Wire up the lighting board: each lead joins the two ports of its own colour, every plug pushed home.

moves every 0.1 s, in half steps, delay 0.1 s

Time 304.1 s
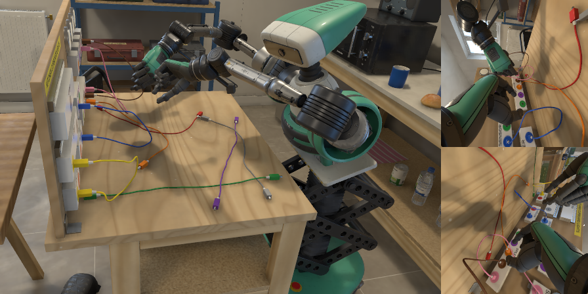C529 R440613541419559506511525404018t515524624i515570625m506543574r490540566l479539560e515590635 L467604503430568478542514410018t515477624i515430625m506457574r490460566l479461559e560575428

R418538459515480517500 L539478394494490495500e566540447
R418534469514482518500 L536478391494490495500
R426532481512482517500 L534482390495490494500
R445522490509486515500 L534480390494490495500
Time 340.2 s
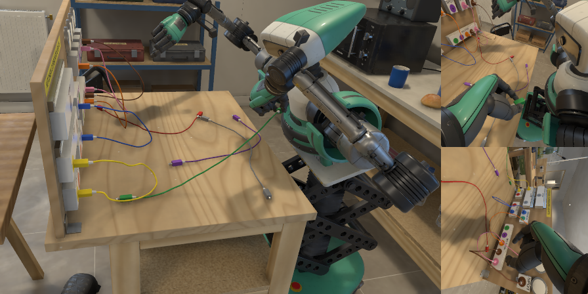C529 R457591563428570503495500400019t515523624i515570625m506543574r490540566l479539560e530593649 L547590478549576543582477448002t518466625i516443626m507455563r490458556l478458551e600598409

R510518559502512497500 L505390549489444484500t502483494i503518493e446440514
R506512532501508498500 L500398548491444483500t502481493i503519492e441440518
R503504512 L490410543493446482500e437442522
R500502503 L473432535496446482500r500500499e445446526
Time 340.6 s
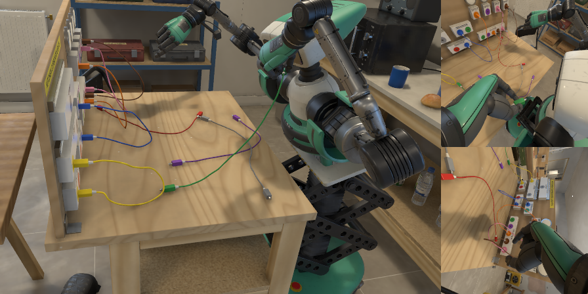C529 R459594571429570508489500401019t515523624i515570625m506543574r490540566l479539560e535596652 L547571487540575554592466479001t518466625i516443626m507455563r490457556l478458551e592589411

L455458526497444480500
L432488516500444480500
L412516506502444481500t501484495i503516494
L400534499503444482500t501486496i503515495
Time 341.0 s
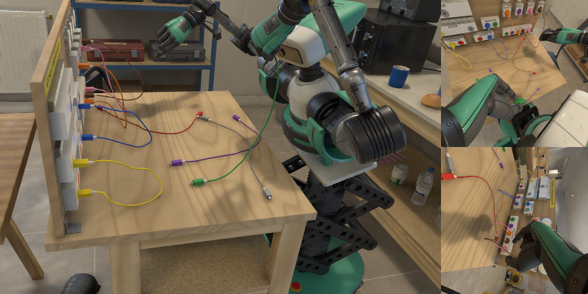C529 R459594571429570508489500401019t515523624i515570625m506543574r490540566l479539560e535597652 L533564492524570567586453518001t518465625i516443626m507455563r490457556l478458551e581578417

L392542495505444484500t501484495i503517494e477494510
L391546497508444483500t501482494i503518493e477494510
L391546497509442485500t502481493i503520492
L391546497511442486500t502481493
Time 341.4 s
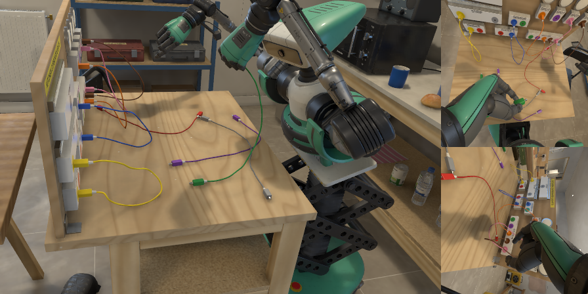C529 R459594571429570508489500401019t515523624i515570625m506543574r490540566l479539560e535597652 L513572492507565575570443542001t517466625i516443626m507455563r490457556l478458551e577577419

L391546497513442487500
L391546497513444490500
L391546497515444491500e464494520
L393546498516444492500e460492525
